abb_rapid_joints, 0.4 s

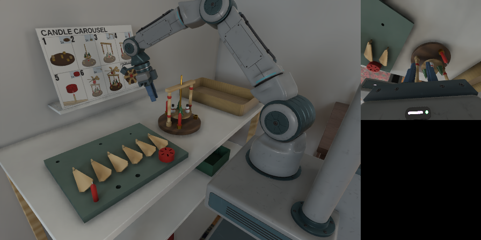R joints 12 43 25 81 -24 80 -14, 590 -6 151, -28 -18 -94, 53 -85 1, 25. Torso joints 450. Base. Camera -23 599 504, 53 -70 -48, -78 -62 4
MoveAbsJ [11.9,42.6,24.5,80.7,-24.5,79.8,-13.8], vmax, fine, tool0;
g_MoveTo 25.4;
Set_torso [449.6];
Set_base [0.0,0.0,0.0];

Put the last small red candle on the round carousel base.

MoveAbsJ [2.4,40.3,22.9,83.4,-10.3,78.2,17.7], vmax, fine, tool0;
g_MoveTo 28.4;
